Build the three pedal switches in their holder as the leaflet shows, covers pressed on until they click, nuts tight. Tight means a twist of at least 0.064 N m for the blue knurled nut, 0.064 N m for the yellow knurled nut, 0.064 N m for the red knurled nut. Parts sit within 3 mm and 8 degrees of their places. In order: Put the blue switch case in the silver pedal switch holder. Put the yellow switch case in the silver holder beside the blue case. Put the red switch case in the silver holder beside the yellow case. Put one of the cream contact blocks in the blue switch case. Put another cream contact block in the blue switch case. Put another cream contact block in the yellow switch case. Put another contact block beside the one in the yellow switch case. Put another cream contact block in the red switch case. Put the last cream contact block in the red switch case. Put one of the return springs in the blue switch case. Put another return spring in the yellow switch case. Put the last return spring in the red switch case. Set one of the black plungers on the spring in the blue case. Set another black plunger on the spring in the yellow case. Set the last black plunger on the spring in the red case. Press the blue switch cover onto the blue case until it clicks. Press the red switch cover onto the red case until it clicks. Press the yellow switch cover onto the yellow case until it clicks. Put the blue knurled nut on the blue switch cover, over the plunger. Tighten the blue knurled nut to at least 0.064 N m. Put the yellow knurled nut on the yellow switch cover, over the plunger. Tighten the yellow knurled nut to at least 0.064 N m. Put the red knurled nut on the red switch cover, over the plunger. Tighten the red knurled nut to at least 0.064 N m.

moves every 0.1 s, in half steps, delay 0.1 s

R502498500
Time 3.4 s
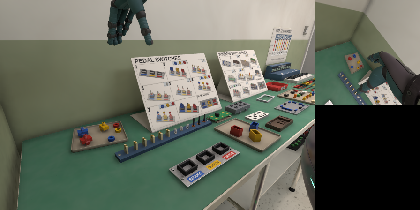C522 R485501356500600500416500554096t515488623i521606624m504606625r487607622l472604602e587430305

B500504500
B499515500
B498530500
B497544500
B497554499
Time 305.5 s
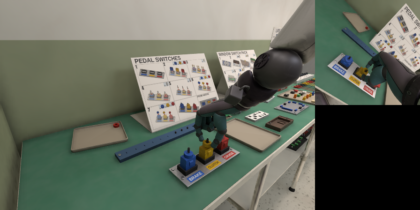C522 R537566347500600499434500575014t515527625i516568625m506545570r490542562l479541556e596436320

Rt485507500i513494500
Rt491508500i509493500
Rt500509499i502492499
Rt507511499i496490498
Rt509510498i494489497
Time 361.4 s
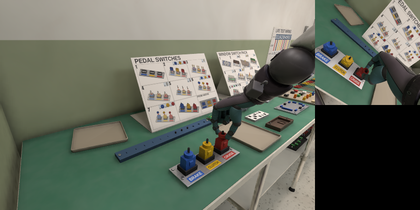C522 R551566357500600500434500575009t517531625i515564625m507545569r490542562l479541556e620445313

R500500498t497497500i502504500
Rt491500500i508501500
Rt486504500i514496500
Rt486507500i514493500
Rt492508500i508492499
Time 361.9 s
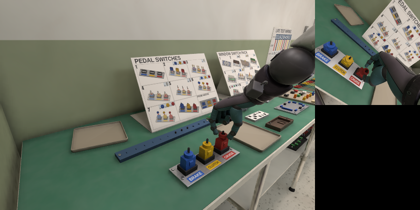C522 R551566357500600500434500575013t509528624i522568625m507545569r490542562l479541556e620445313

Rt501509500i500491499
Rt507511499i495490498
Rt508510499i494490498
Rt508506499i495494498
Rt509505499
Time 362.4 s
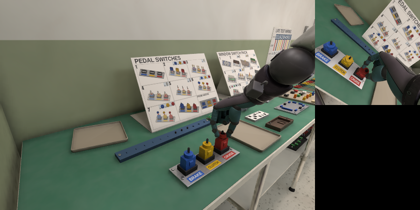C522 R551566357500600500434500575000t503537625i528558625m507545569r490542562l479541556e620445313

Rt510505498i495495497
Rt510506498i494494497
Rt510507498i493494497
Rt510508497i494493497
Rt509510497i495492497l500500501
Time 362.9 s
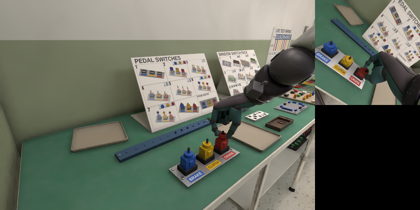C522 R551566357500600500434500575006t509533625i522562625m507545569r490542562l479541556e620445313

Rt508511497
hold
Rt503499499i499502500
Rt502496499i499505500
Rt499496499i500505500
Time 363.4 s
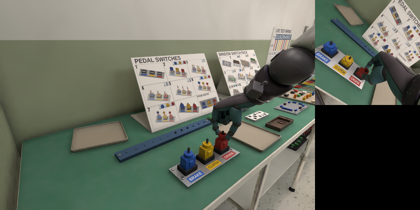C522 R551566357500600500434500575009t517531625i516564625m507545569r490542562l478541557e620445314

Rt493498500i505502500
Rt487502500i511498500
Rt485506500i514494500
Rt489508500i510493500
Rt497509500i503492499
